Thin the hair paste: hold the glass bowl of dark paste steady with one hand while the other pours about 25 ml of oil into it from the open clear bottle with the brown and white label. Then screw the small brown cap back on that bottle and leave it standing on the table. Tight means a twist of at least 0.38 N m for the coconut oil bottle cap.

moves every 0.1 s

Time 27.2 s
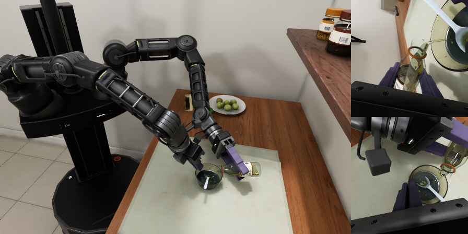C534 R520650393541589521571483432004e420562414 L556643377544532416497594534047e510577505

L499501500500500506500
L498503500500499511500
L497503500500500515500
L497501501500500517500
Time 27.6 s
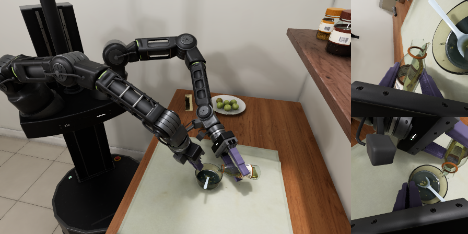C534 R520650393541589521571483432004e420562414 L556645377538540416480592534047e510575504

L497498501500500517500
L496496500499500517500
L496494500499500517500
L497494501500500517500
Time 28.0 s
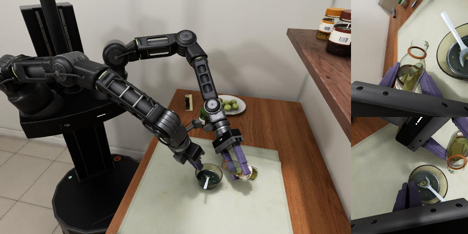C534 R521650393541589521571483432004e420562414 L555644377527548416456583533047e510571504

L498493500500500517500
L497493500500500517500
L497494500499500517500
L498494500499500517500
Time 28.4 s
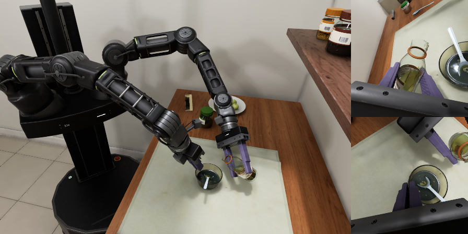C534 R520650393541589521571483432004e420562414 L554642377513552416435569533047e510567502

L498495500500500517500
L497495500500500517500
L497495501499500517500e502507493
L497494502499500517500e502511496
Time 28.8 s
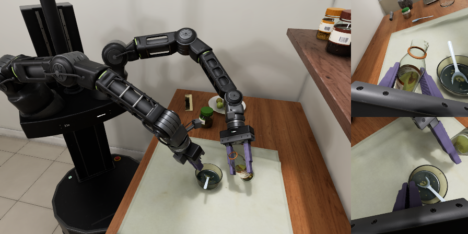C534 R521650393541589521571483432004e420562414 L553640377499554416419549532047e510567499

L493489506499499517500
L487482511499497515500
R498499500 L480474519498494512500
L473471526497491509500
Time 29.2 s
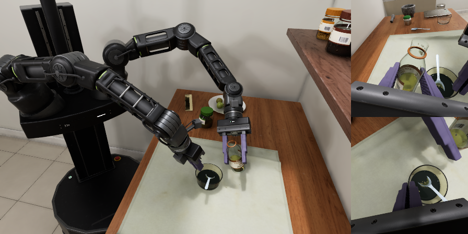C534 R521650393541589521572483432005e420562414 L547632384494551414408531525047e509564504

L468478531498490508500
L465486533498490509500
L464492534497489509500
L464496535497489509500
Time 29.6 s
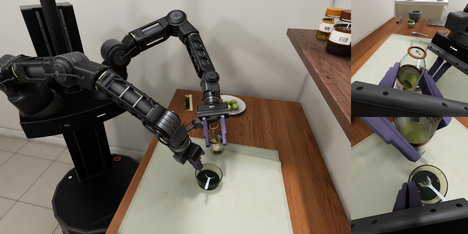C534 R520650393541589521572483432005e420563414 L532626399503547412402519507047e500555524

L464501535497489509500
L465506534497490509500
L467513532497490508500
L471520529497491507500
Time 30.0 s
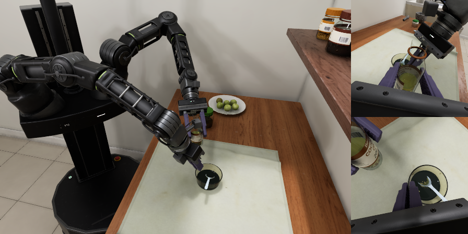C534 R520650393541589521571483432005e420563414 L518631414512545411401506490047e488559543

L477525522498493506500
L483527515499496505500
L489526509500498503500
L494523505500499501500
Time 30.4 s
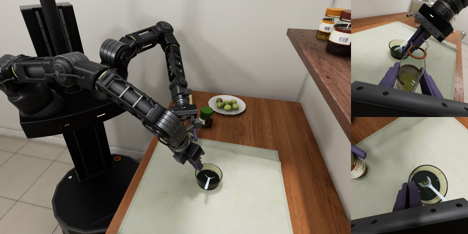C534 R520650393541589521571483432005e420563414 L512642419514544411401500484047e482573552

L498517502
L499511500
L499505500501500500500
hold
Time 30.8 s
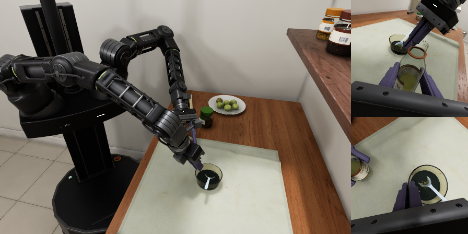C534 R520650393541589521571483432005e420563414 L512647420515544411401500484047e482578552

hold
R499499500500500499539 L499500501500500500521
hold
hold
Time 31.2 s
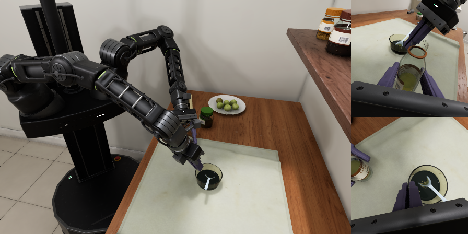C534 R520650393542588521571483432007e420562413 L512647420515544411401500484055e482578553

L499499500
hold
hold
hold
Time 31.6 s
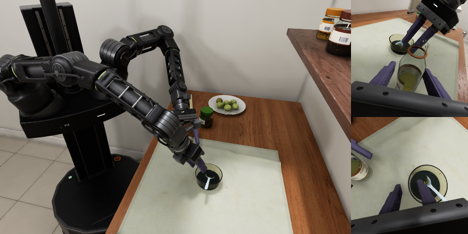C534 R520650393542588521571483432043e420562413 L512647420515544411401500484068e482577552

hold
R498498500 L499498501
R496493499500500501500 L498493509
R493488498 L496486519
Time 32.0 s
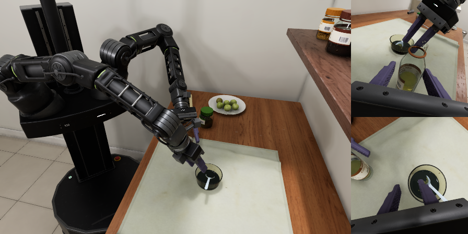C534 R520648393541589521572483432044e419562413 L511645423515544412401500484068e481576553

R489483500502499499500 L494481530503500500500
R487481504505498497500e492478497 L493480538506499501500
R487484508508498496500 L493486538511499502500
R488488512510497496500 L494494534516499504500
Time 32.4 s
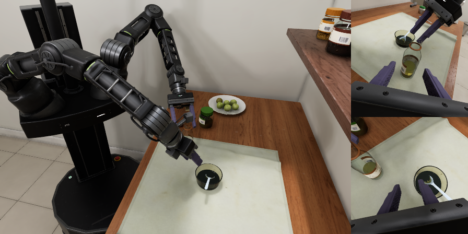C534 R515642395544584530573486433044e416552412 L509638438515556418402500482068e470554556

R488491513511496495500 L495500527518498505500
R489492514511496495500 L496504522518498504500
R490493515511496495500 L497506520518498504500
R490494515512496495500 L497506519518498504500
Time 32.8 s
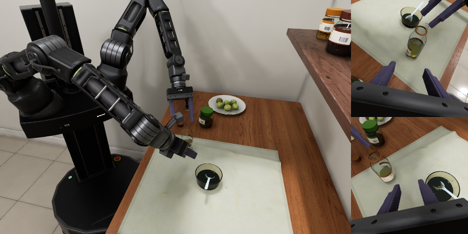C534 R511639402548574546576491435044e411549406 L508641448512577437402498479068e467526538

R490495515512497495500 L498505519518498504500
R491495515511497495500 L498504519517499504500
R491495515510496494500 L497504519517499504500
R491495514510496495500 L495505519518498504500
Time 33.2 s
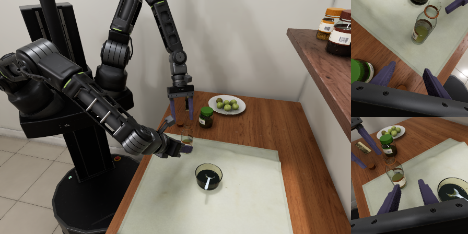C534 R507637408551562560578495438044e408550399 L507643457508592461403498476068e464511513

R492495513510497496500 L495506519518498504500
R492496512509497496500 L496504519517498504500
R493497510508498496500 L497503518516498504500
R493497509507498497500 L498502516515498503500
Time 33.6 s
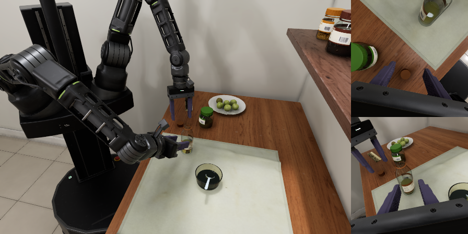C534 R504636413552550569580499441044e406553395 L506645465503599485404499473068e464509505

R494497507505498497500 L498502514512499502500
R496497506504498498500 L499501511510499501500
R496497505503499498500 L498500508507499501500
R497498503503499499500 L498500505505499501500
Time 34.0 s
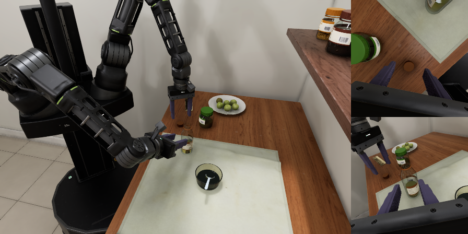C534 R503635415552545573582500442044e405554393 L505646469501600498404500472068e465509500

L498500503
L499500501501500500500
L499499501
hold
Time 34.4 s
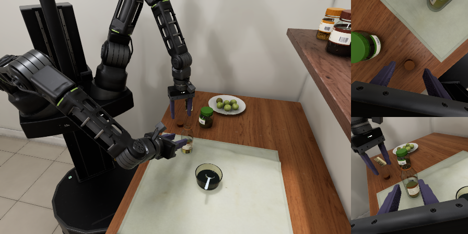C534 R503635415551544574582500443044e405555392 L505646469500600500404500472068e466509499

R499500502500500500530 L499499500500500500495
R502504505 L499503501
R505508510 L498508501
R509513515 L497512502e506502480
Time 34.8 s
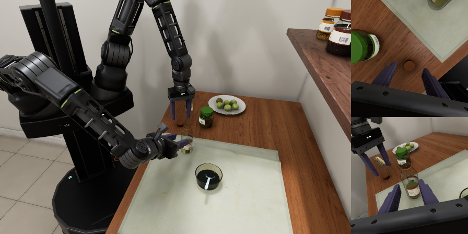C534 R505637418551544574582501443046e406557393 L505649470500600500404500472063e467509496

R513516519 L498515502500500500495e508503478
R513516521 L498515501
R513513520 L498513501500500500495
R511510518 L498511500
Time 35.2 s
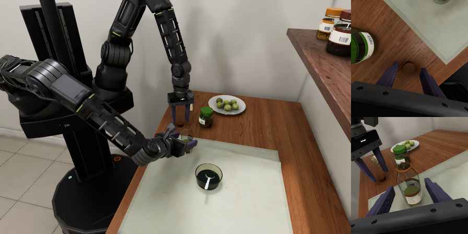C534 R511644427551544574582501443074e411563397 L505656470500600501404500472053e471511488

R509508514 L499509500499500499495
R506506510 L499506500
R504503508 L499504501500500500500
R501501505
